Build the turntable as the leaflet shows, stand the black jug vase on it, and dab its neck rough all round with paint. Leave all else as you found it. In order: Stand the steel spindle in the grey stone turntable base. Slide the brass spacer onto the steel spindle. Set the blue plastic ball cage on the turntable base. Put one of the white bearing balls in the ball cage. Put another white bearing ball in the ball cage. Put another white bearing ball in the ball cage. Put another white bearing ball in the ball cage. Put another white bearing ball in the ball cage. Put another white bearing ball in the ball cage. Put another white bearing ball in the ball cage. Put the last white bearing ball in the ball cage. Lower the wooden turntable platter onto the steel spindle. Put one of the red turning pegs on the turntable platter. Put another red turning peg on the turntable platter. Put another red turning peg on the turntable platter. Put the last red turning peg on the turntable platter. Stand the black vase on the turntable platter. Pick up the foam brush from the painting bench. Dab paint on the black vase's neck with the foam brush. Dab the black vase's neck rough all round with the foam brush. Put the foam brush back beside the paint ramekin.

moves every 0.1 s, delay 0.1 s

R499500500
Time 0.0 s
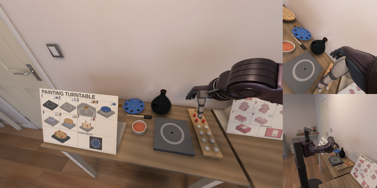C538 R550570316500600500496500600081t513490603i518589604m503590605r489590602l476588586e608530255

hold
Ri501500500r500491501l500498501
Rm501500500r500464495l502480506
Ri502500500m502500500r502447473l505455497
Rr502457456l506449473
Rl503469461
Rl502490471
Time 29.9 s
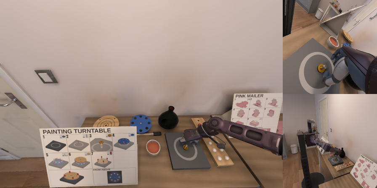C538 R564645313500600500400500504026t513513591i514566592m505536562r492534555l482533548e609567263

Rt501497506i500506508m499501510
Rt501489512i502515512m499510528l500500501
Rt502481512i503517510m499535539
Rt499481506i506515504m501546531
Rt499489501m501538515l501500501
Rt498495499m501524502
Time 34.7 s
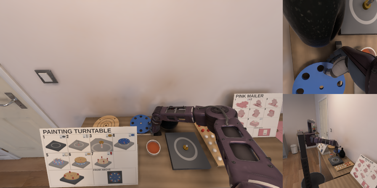C538 R513653348448569550550572452018t513524605i520555605m505555605r492534555l482533550e569574302

hold
R499499499
hold
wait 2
R500500499504500504500t500505500i500497500m500496500
R500500499508500508500
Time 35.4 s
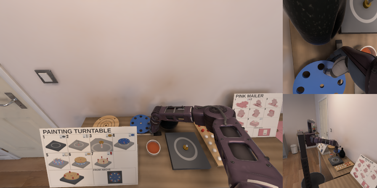C538 R513653348448569550550572452018t513524605i520555605m505555605r492534555l482533550e569574302

R501501498512500512500t500505500i500496500m500496500
R500501497513500513500t500505500i500496500m500496500
R500499497512499513500t500505500i500496500m500496500
R500498498511499512500t500505500i500496500m500495500
R500497498513500513500i500496500m501500500
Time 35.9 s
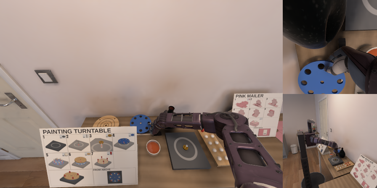C538 R513652348435546561533589469005t513531605i520549605m505549605r492534555l482533550e579579295

R499495498515500515500t500500499i500495500m500501500
R498492497516500517500t500507497i500498499m500497498
R497489494516500517500t501517493i498494497m499491496r500500498l500500498
R498482487514502514500t503525489i498491495m499488494l501500498
R500475478511504510500t504524488i498490495m499488494r500500497
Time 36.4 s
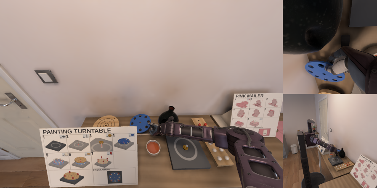C538 R512648347428510569507600493001t512534604i519546605m505548605r492534554l482533549e589591281

R508473466506509505500t504524489m499488494l501500498
R516475457503513502500r500500498
R524479452501516500500r500500498l500500498
R529485454501517500500r500500498l500500498
R534490456501518500500
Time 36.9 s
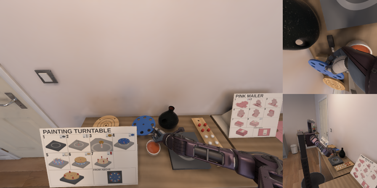C538 R520635328443501582501600500000t512534604i520545604m505547605r492533551l482533546e601594261

R537494459500518501500r500500498l500500498
R539498460500518501500
R540501462500518500500
R542503464501518500500t505524488r500501499l500501499
R543504467500518500500
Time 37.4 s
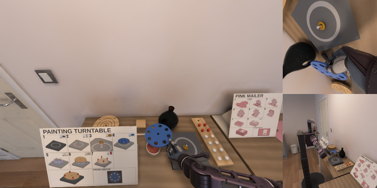C538 R542633308472500596500600500000t512534604i520545604m505547605r492533549l482533544e610586244

R545507471500518500500
R546510476500517500500
R544515485500515500500r499501499l500501499
R538517493500512499500
R523517498500507499500
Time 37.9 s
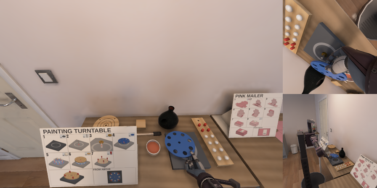C538 R566638297500500600500600500000t512534604i520545604m505547605r492535548l482534543e614576238

R510515499500503500500
R502509500r500501499
hold
hold
hold
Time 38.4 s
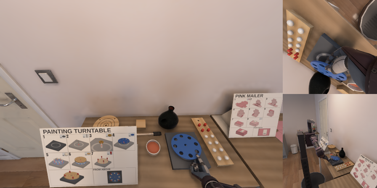C538 R571643296504500600500600500000t512534604i520545604m505547605r491536547l482535542e614577238

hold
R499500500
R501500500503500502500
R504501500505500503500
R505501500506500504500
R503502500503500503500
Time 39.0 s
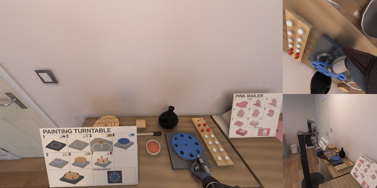C538 R572644296504495600496600505000t512534604i520545604m505547605r491536547l482535542e614577237

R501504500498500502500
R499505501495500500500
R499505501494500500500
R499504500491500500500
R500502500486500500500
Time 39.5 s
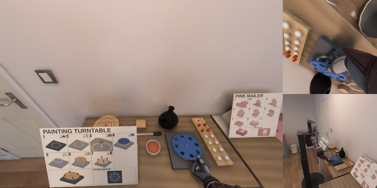C538 R573646296505503600495600497000t512534604i520545604m505547605r491536547l482535542e614576238

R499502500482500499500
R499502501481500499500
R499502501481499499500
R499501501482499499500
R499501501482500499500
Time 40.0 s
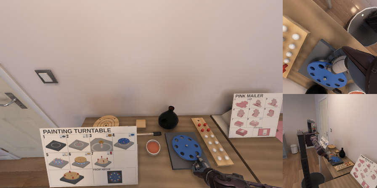C538 R573648296504534594497594466000t513535604i520547605m505547605r491536547l482535542e615571240

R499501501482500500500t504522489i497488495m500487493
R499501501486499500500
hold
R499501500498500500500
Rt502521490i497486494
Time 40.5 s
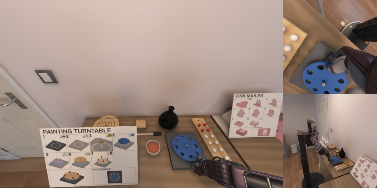C538 R573649296503551586498586449000t514536604i520548605m508547605r491536547l482535542e615570242

hold
hold
Rt501513495i497492497m497491496
Rt500502499i499499499m499499499
Rt500498500i500502500m501502500
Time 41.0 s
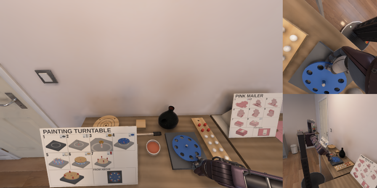C538 R573649296503551586498586449001t514535604i520549605m507548606r491536547l482535542e615570242

Rt500496500i501503500m501503499
Rt500491500i500507500m501507499r500499501l500500501
Rt499481500i500515499m500515498l500499503
Rt499485501i499510500m498516499r500499505l501498505
Rm497516500r500499504l500499503
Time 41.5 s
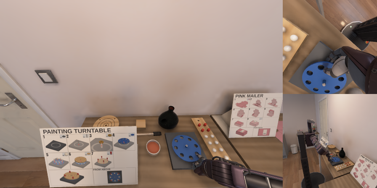C538 R573649297504551586498586449026t513519604i521561605m508555603r491535549l482534545e615570242

Rm497516501
Rm497517502r500500502l500500501
R497502496m496517503
R496502491m496518503r500500502l501500501
R497501486m497519503r500500502l501500501
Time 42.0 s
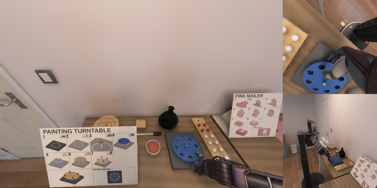C538 R573648296503551586498586449031t513516605i520562605m504557603r492534553l482533548e615569241

R498500482m497519503l500500501
R500495483499503501500m498519503r500500502l500500501
R503486488497508504500m499518502l500500501
R507481498496515508500m500510501
R509486507494520512500m503493500l501500501
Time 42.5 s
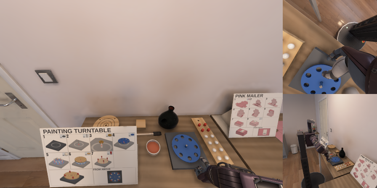C538 R574643290509554583487584447041t513516605i520562605m502577606r492534555l482533549e616561240

R512494513493524514500m504487499
R513498517493525514500m503487499
R514499517493526515500
R513499516492525515500
R514498516492525515500
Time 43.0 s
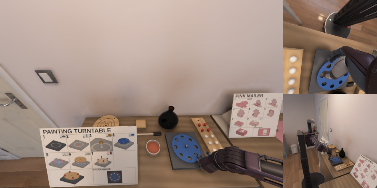C538 R582642297527569567444568452034t513516605i520562605m505563605r492534556l482533550e616558240

R513499516492525515500
R513499517493525514500
R514499516493525514500
R514499516493525514500
R514499516492526515500
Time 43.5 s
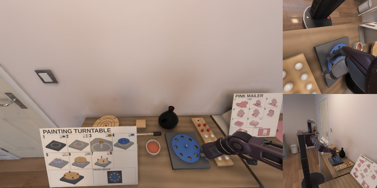C538 R589642304532585543413544477034t513516605i520562605m505563605r492534556l482533550e616560241

R514499516492525515500
R515500516493525515500
R515500517493525514500
R515499516493526514500
R515499515492525514500
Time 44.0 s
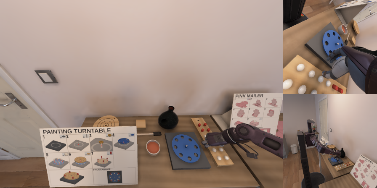C538 R597643312521596517403518515034t513516605i520562605m505563605r492534556l482533550e615567244

R516500516493525514500
R515503515493523514500
R513507513494521512500
R509510510496516509500
R505512506498510505500
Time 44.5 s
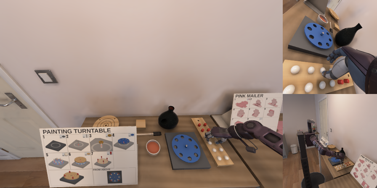C538 R604645318502600501413501550034t513516605i520562605m505563605r492534556l482533550e612575249

R502511502499505502500
R500506500
hold
hold
R499505500t500503500i500496500m500496500
R499511500t500505500i500495500m500495500e498505507
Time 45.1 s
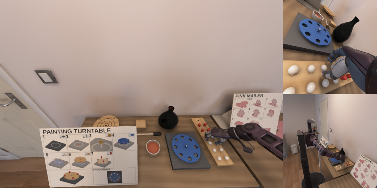C538 R604648319500600500416500554034t513516605i520562605m505562605r492534556l482533550e611578250

R499514500i500495500m500495500e497507507
R500512500t500505500i500495500m500495500
R499508499t500505500i500495500m500495500
R499502500t500505500i500495500m500495500
Rt500505500i500495500m500494500
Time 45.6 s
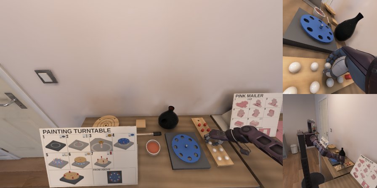C538 R605654319500600500416500554019t513522605i520554605m505554606r492534556l482533550e610580252

Rt500506500i500494500m500499500
Rt500504499i499498499m500498499
R499499499t500510497i499497498m500496498r500500499l500500499
R496489499t501515495i498494498m499493497r500500497l500500498
R491477499t501516495i499493498m499492497
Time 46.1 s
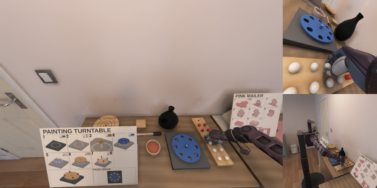C538 R604653319500600500416500554014t513526605i520552605m506553606r492534555l482533549e611579252

R475468498i499491497m499491496l501500498
R459467495r500500498l501500498
R446474493t501515495r500500498
R440484492i498493498r500500498l500500498
R435493492
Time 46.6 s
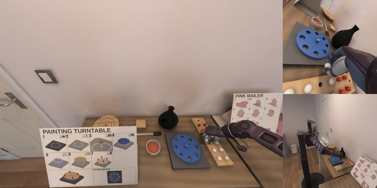C538 R587640317501600500416500554013t513526605i520551605m504552605r492534551l483533546e614569247

R435499492r500500498l500500498
R437505492
R440509493
R452516494i499492497r500501498l500501499
R466522496
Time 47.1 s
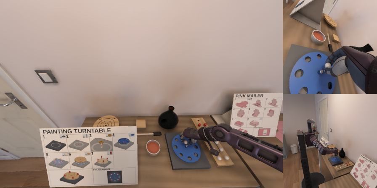C538 R556641313500600500416500554013t513526605i520551605m504552605r492534549l482533544e611577251

R481521497
R491516499
R498508499
hold
hold
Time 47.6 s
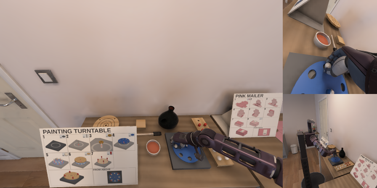C538 R549649312500600500416500554013t513526605i520551605m504552605r492535548l482534543e609583253

hold
R499500500500499500500t500512496i499494498m500494498r500501499l500501500
R499500500500498500500t500504499i500498499m500498499r500501500l500501500
R499499500500498500500t500499500i500501500m500501500r500499500l500499500
R500497500t500497500i500503500m500503500r500499500l500499500
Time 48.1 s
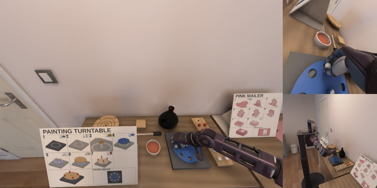C538 R549649312500600500415500552015t513525605i520552605m504553605r492535548l482535543e609583253

R504490500500501499500t500495500i500505500m500505500
R512483499500504500500t500491500i500510500m500510500r500500503l500499503
R528481498500506500500t500493500i500508500m501507500r500499503
R544483496500507500500t500496500r499501504l501499505
R555487496500507500500r500500504
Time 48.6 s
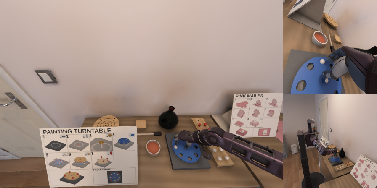C538 R560642311500600500419500558033t512516605i520562605m505562605r492534551l482533547e613573248

R558490496500508500500l500500503
R560494497500508500500r500499503
R559498496499508499500r500500502l500500501
R557503496500508499500
R555507496500508500500
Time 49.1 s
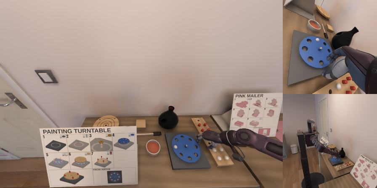C538 R591640310500600500427500569034t512516605i520562605m505562605r492534555l482533550e616560241

R545513497500506500500
R531517498500504500500
R515517499
R505513500
R500507500
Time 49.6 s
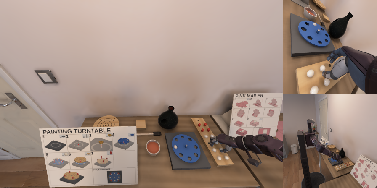C538 R605647309500600500432500573034t512516605i520562605m505562605r492534555l482533550e615563242

hold
hold
hold
R498505500t500506500i500495500m500495500
R498511499
R498514499t500506500m500495500
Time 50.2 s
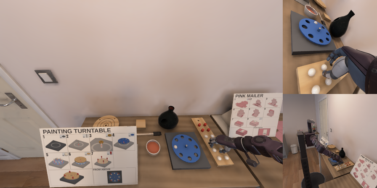C538 R605650309500600500432500573026t512520605i520559605m505558605r492534555l482533550e615565242

R499513500t500505500i500495500m500495500
R499508501t500505500m500495500
Rt500505500i500495500m500495500
Rt500506500i500495500m500494500
Rt500502499i500495500m500500499
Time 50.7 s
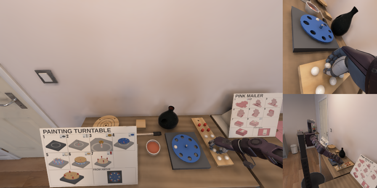C538 R605654309500600500432500573016t513525605i520553605m505553606r492534555l482533550e615568243

Rt500505499i499499500m500497499
R498499499t501511497i499497499m500495498r500500499l500500499
R493490499t501517495i498495498m499492497r500500497l501500498
R484480498500498500500t502517494i499493497m499491496
R465475496500495500500t501517494i499492497l501501498
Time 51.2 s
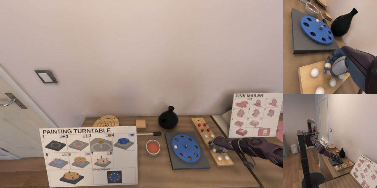C538 R602650308500600500432500573013t513527605i520552605m505553606r492534553l483533548e615565242

R447477493500493500500r500500498l501500498
R436482492500491500500t501516495r500500498l500500498
R433487492500490500500r500500498l500500498
R433495492500490500500
R436502492500491500500r500500498l500500498
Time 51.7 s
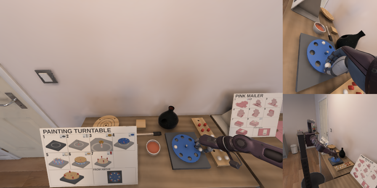C538 R573642304501600500421500561013t513527605i520552605m505552605r492534550l482533545e616562242

R443509493500492501500
R455513494500494501500e494527513
R473515496r499501498l500501499e495519510
R487514498500498500500
R496509499
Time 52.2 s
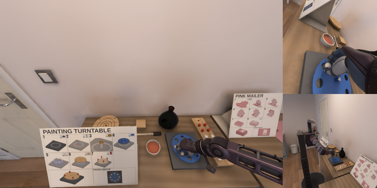C538 R554649301500600500416500554013t513527605i520552605m505552605r491535548l482534543e613574247

hold
R499500500
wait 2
R499500500500499500500t500508498i499496499m500495499r500501500
R499500500500498500500t500499500i500499500m500499500r500500499
R499499500t500498500i500502500m500502500r500499500
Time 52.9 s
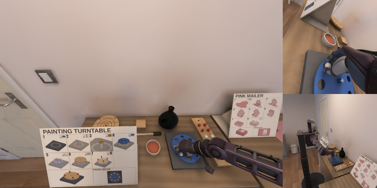C538 R554649301500600500415500552014t513526605i520552605m505553606r491535547l482534543e613575247

R500497500t500496500i500504500m500504500r500499500
R504490502500501500500t500491500i500511500m500511500r500500501l500500501
R511483506500502499500i500509500m500508499r500499503l500500503
R526481515t500495499i500505500r500500506l500499504
R539484522r500500505
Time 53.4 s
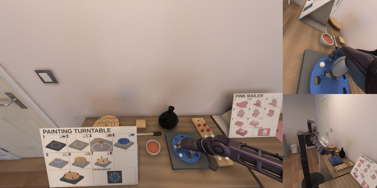C538 R559644304501600500416501554033t512516605i521562605m505562605r492533551l482534546e614571246

R549487528r500500503l501498503
R552490530r500500502l501499502
R553494530m501500500r500500502
R552498529
R551502529l500501501
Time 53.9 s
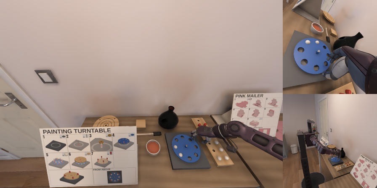C538 R585640319500600500416500554033t512517604i520562605m505563605r492534555l482532549e613571248

R549506528
R539513522
R528518516
R516518508
R506514503
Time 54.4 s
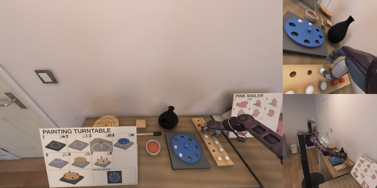C538 R603646329499600500416500553033t512517604i520562605m506563605r492534555l482533550e607582259

R500508500
hold
R499500499
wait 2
R499505500t500504500i499495500m500496500
R499510500
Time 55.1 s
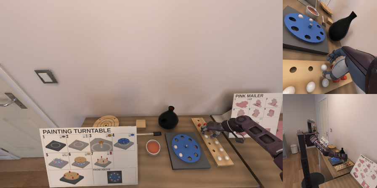C538 R604648330500600500416500554033t512517604i520562605m506562605r492534555l482533550e606583260

R499513500i500494500m500496501
R499512499t500503501i500495500m500496501
R499508499t500503501i500495500m500495500
Rt500504501i500494500m500494500
Rt500505500i500494500m500494500
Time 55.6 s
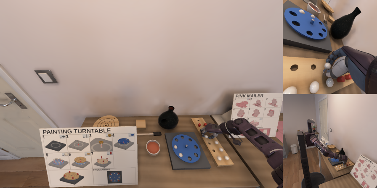C538 R604654330500600500416500554020t513522605i520553606m506555606r492534555l482533550e605586261

Rt500507500i500499500m500494500
Rm500500499
R499498499t500508498i499495498m499496498
R494489499t501513496i499491497m499493497r500500498l500500498
R486479498t501516494i498489496m499491496
